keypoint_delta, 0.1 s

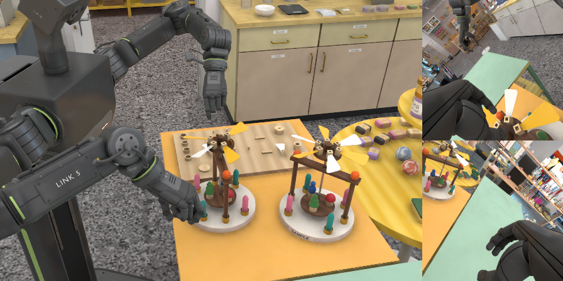R -64 575 587, 0 100 0, 100 0 -9, 30, tips 12 18 104, 20 61 105, 6 60 105, -8 34 55, -18 33 50. L -6 564 983, 1 100 0, 6 0 100, 14, tips 13 -21 105, 13 -58 105, 5 -37 62, -9 -34 56, -18 -33 50. Base. Camera 909, 0 56 83, 100 1 0

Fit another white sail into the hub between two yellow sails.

R502501497495501502504501501t500500500i500499500m500500500r500500499l501500499 L502501497500499497500500506t500500500i500500500m500501500r500500499l500500500 B484508500
